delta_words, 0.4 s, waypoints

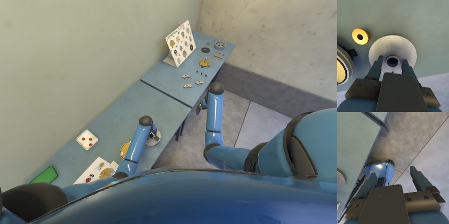R 246 716 424, 0 100 0, 99 0 17, 94. L -125 855 306, 1 100 0, 86 -1 50, 54. Base. Camera 895, 0 86 51, 100 0 0

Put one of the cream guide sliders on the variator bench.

R right 0 L left 41 up 49 near 19 cw 10 close 25 B500500500
